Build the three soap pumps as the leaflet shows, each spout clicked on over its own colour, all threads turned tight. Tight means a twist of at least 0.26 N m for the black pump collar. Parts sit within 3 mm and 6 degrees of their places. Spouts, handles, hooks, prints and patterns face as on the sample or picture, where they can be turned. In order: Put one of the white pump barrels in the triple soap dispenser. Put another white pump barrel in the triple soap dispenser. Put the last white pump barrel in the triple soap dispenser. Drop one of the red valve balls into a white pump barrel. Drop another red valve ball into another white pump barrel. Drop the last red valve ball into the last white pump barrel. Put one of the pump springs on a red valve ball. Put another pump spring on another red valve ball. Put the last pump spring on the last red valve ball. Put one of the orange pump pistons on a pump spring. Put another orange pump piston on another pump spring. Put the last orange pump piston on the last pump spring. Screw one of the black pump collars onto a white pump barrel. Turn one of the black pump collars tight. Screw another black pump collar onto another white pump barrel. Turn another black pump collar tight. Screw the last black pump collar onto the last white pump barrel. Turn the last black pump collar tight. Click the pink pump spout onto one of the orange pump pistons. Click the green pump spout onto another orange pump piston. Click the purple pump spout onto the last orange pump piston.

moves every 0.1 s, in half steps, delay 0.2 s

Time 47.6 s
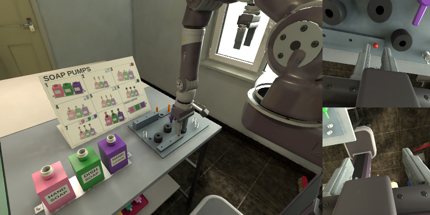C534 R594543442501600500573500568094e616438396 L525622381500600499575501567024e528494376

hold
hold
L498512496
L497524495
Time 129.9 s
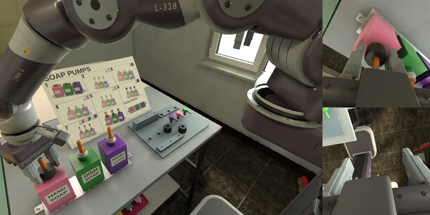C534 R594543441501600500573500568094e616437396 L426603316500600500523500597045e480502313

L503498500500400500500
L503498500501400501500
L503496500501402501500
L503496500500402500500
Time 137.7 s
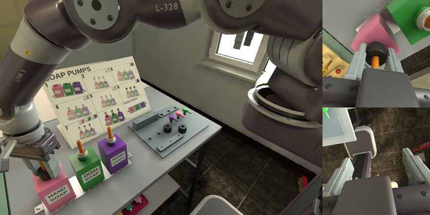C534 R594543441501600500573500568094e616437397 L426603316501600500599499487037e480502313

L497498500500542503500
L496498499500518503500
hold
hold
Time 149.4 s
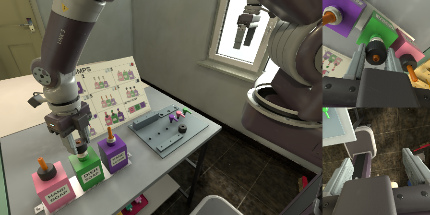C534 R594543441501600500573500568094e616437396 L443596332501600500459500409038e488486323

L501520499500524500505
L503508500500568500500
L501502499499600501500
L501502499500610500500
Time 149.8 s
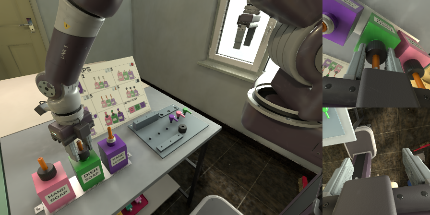C534 R594543441501600500573500568094e616437396 L444601331501600500439500421037e487489323

L501502499500610500500
L501502499500610500500
L500502497500610500500
L500502497500610500500
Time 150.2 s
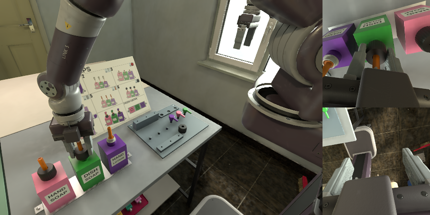C534 R594543442501600500573500568094e616437397 L444601332500600500402500481037e487489323

L499502499500608500500
L499502499500608500500
L499502499500610500500
L499502499500610500500
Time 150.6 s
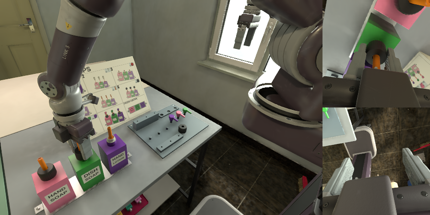C534 R594543441501600500573500568094e616437397 L444601331500600500426500568037e487489323

L499502499500610500500
L497502500499610501500
L497502500499610501500
L497502500499610499500
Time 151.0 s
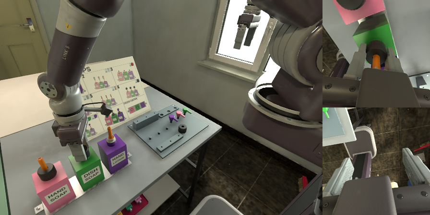C534 R594543441501600500573500568094e616437397 L444601331500600500501500600037e487489323

L497502500499610499500
L497502500499610501500
L496502502500610503500
L497502503500610500500
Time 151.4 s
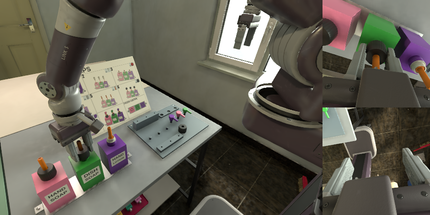C534 R594543441501600500573500568094e616437397 L444601331501600500575500567037e487489323

L497502503500610500500
L497502503501610501500
L499502501501610501500
L500502503500610500500
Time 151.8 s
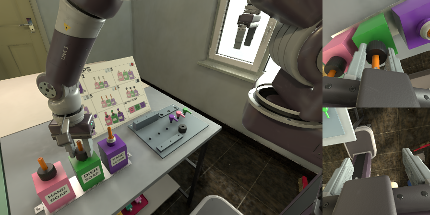C534 R594543441501600500573500568094e616437397 L444601331501600500600499500037e486490323

L500502503500610500500
L500502503500610500500
L500502503500610500500
L501502501500610500500
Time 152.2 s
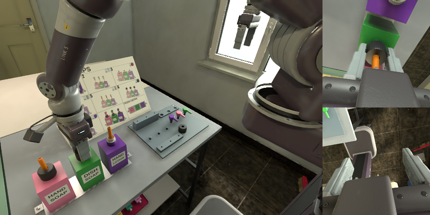C534 R594543441501600500573500568094e616437397 L444601331500600500567500426037e486490323

L501502501500584500500
L501502501500540500500
hold
hold
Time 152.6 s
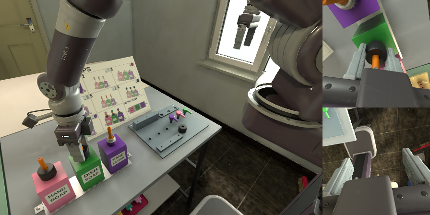C534 R594543441501600500573500568094e616437397 L443601331500600500505500400037e486490323

L501498499
hold
hold
hold
L501500501500454500510
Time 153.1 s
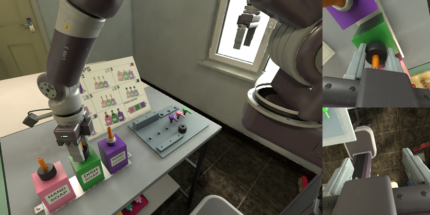C534 R594543442501600500573500568094e616437397 L443601331500600500504500400037e487489323

L501502501500408500508
L503500500500394500500
L503498500500392500500
L503498500500392500500
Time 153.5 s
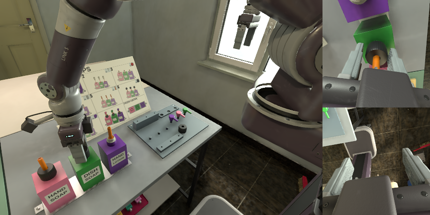C534 R594543441501600500573500568094e616437396 L443602331500600500538500407045e486490323

L503498500501392501500
L501498499501392501500
L501498499500392500500
L503498500500392500500
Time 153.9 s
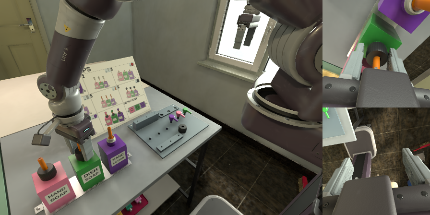C534 R594543441501600500573500568094e616437396 L443602331500600500594500465045e486490323

L503498500500392500500
L503498500500390500500
L503498500500390500500
L503498500500392500500
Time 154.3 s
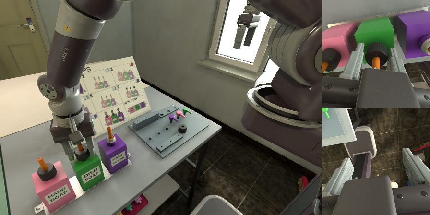C534 R594543441501600500573500568094e616437396 L443602331500600500589500546045e486490323

L501496499500392500500
L501496499501392501500
L503498500501392501500
L503498500500392500500
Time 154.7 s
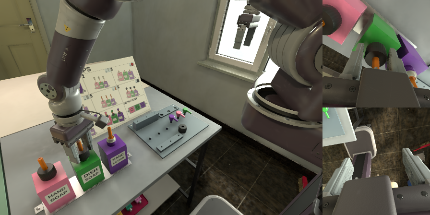C534 R594543441501600500573500568094e616437396 L443602331500600500515500599045e486490323

L503498500500392500500
L503498500500392500500
L503498500500392500500
L501498499501392501500
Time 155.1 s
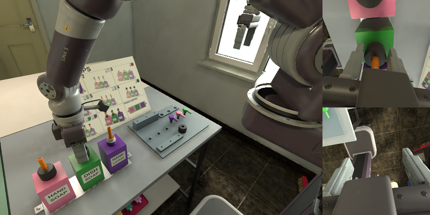C534 R594543441501600500573500568094e616437396 L443602331500600500445500584045e486490323

L501498499500392503500
L503498500500392500500
L501498501500392500500
L503498500500390500500
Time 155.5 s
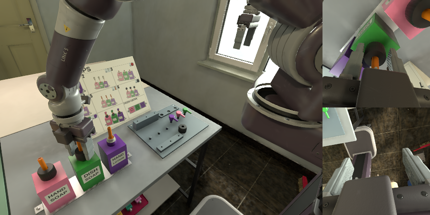C534 R594543441501600500573500568094e616437396 L443602331500600500400500506045e486490323

L503498500501392501500
L503498500500392503500
L503498500500406500489
L503496500500484500500
